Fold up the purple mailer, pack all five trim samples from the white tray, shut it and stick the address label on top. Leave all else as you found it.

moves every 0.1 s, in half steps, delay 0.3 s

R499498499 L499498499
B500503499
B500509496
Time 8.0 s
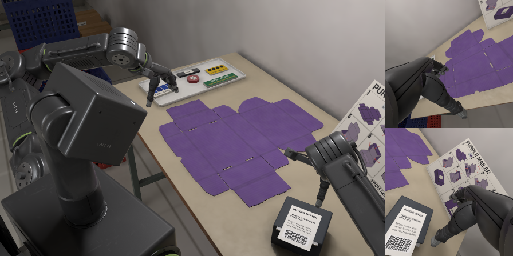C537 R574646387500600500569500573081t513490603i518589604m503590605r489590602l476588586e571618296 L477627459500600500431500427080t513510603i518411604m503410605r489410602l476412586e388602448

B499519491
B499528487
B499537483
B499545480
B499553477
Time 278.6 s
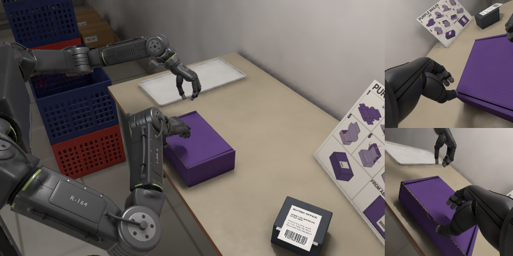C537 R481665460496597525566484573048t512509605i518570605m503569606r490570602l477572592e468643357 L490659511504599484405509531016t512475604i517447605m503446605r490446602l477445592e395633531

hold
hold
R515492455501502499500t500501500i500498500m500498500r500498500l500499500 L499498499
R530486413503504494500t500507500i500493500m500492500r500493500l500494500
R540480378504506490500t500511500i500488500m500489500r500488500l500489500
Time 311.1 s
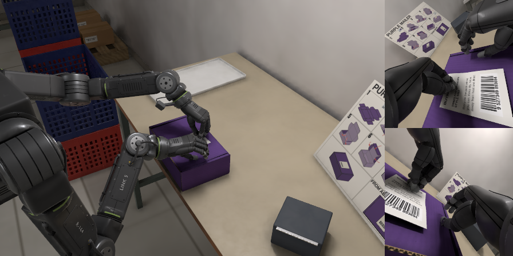C537 R501672449556581516578441521017t513527603i517556605m503557605r490556602l477559592e437678369 L500674471504599487408509538000t512460604i518456606m503460603r490459602l477456592e404638489

Rt499490503 L448510469
Rt499489503 L450508471
Rt499488503 L451508472
Rt499486502 L457508472
Rt499485502 L464508477
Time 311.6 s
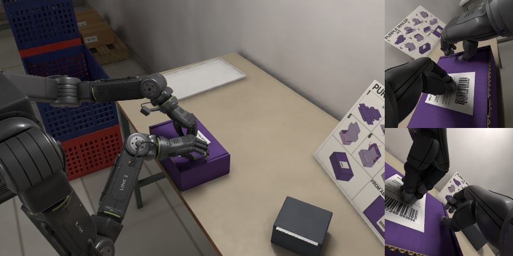C537 R501672449557581516578441521016t513528603i517556605m503557605r490556602l477559592e437677369 L489674465504599488408509538000t512460604i518456606m503460604r490458602l477456592e395643493

Rt499484502
Rt499484502 L487506493
Rt499483502
Rt499482502
Rt499481502
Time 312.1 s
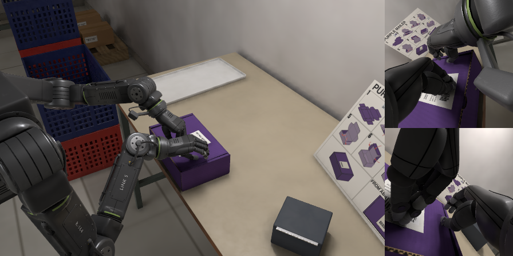C537 R501672449557581516578441521017t513527603i517556605m503557605r490556602l477559592e437677369 L483674461504599487408509538000t512460604i518456606m503460604r490458602l477456592e390646495

R501504496t499476502i500504501m500504501r500504501l500503500 L496500501r500499500
R509474483t499469500i500510500m500509500r500510501l500509500 L486468511t501503500i500499500m500492502r499492502l499493502
R516440465t499460497i500515500m500514500r500512501l500514500e526498489 L471434525t501520502i501482502m499481503r499483502l498482502
R524424438t498462495m500512500r500511500l501510500e534496475 L451414542t500532501i501476500m499473501r500475501l500477501
R531424417t499487497r500508499e532494458 L433416554t500529500i500479499m500479500r501481499l501480499
R537440400t500511502l500502499e509496452 L420430567i499486498m501487499l501488498e428452564
R541454393t501519503e498496446 L411444575m501492499r500492499l501492498e416450562
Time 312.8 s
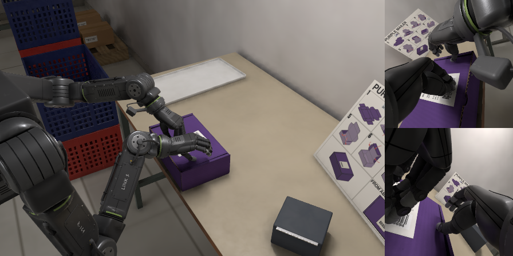C537 R504667446556581516578442521059t513496604i518568605m503567605r490567603l476570593e440677367 L480668464504599487408508538009t513469605i518447608m503449606r489447604l475445594e387643499

R544466390t500516502e485498447 L408456581e407456554
R543474395l500501500e490494443 L413464576m500497500
R529482424e495494457 L437476553
R516492459e500496477 L467488526
hold
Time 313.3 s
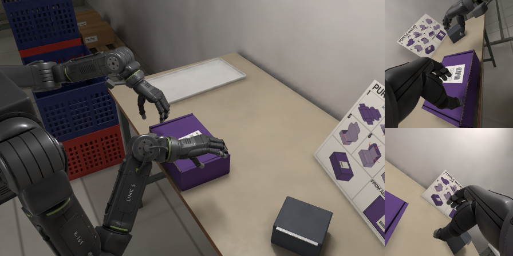C537 R512655424556581516578442521055t513505604i517572605m503572605r490573602l477574591e440676355 L462655479504599487408509538051t512493604i517429606m504429605r489428603l477427592e369634511

hold
hold
hold
hold
R497498497
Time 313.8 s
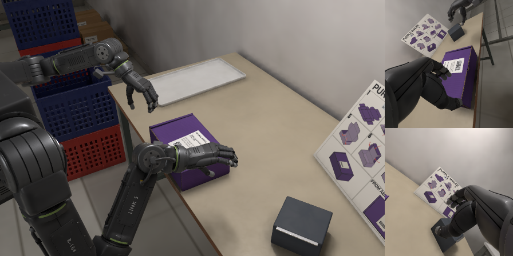C537 R516654417556581516578441521053t513506604i517572605m503572605r490573602l477574592e440676352 L457652484503599487408508538052t512493604i517429606m503428605r489428602l477426592e365633512

R496498496 L496500499
hold
hold
L499500499
hold
hold
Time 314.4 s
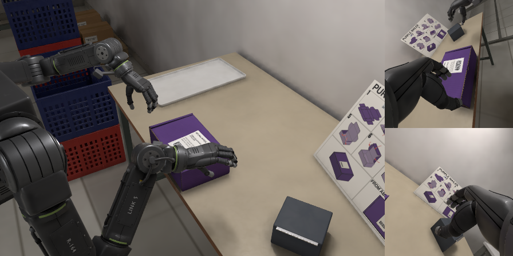C537 R515653416557581515578441521053t513506604i517572605m503572605r490573602l477574592e440676352 L456652484503599487408508539052t512493604i517429606m503428605r489428602l477426592e365633512

hold
hold
hold
hold
hold
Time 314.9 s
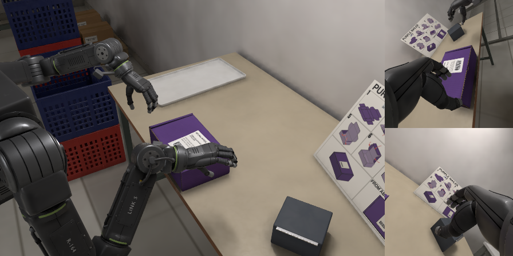C537 R515654416557581515578441521053t513506604i517572605m503572605r490573602l477574592e440676352 L456653484503599487408508539052t512493604i517429606m503428605r489428602l477426592e365633512

hold
hold
hold
hold
hold
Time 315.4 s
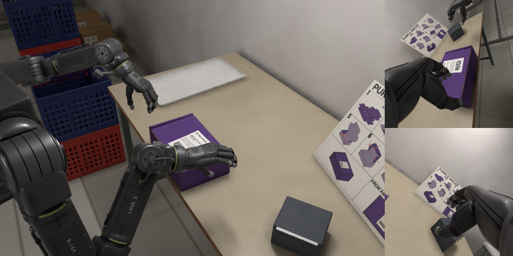C537 R515654416557581515578441521053t513506604i517572605m503572605r490573602l477574592e440676352 L456653484503599487408508539052t512493604i517429606m503428605r489428602l477426592e365633512

done
